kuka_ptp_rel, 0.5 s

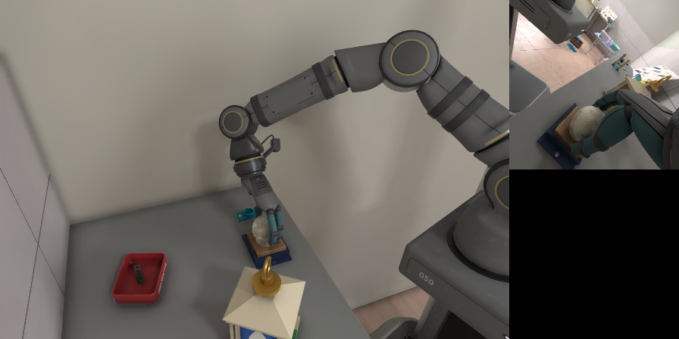R joints 81 53 37 77 0 81 -127, 338 -303 61, 0 0 -100, 22 98 0, 65, tips 12 0 105, 17 78 106, 3 78 106. Torso joints 518. Base. Camera 672 115 580, -48 -66 -58, -81 59 -1

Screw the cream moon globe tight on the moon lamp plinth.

PTP_REL {A1 0.37, A2 -0.21, A3 -0.08, A4 0.66, A5 0.53, A6 -0.95, A7 0.59}
GRIP(34.9)
SET_thumb({thumb_x 2.1, thumb_y 35.1, thumb_z -5.0})
SET_index({index_x 0.1, index_y -22.8, index_z -2.0})
SET_middle({middle_x 0.9, middle_y -15.1, middle_z -1.9})
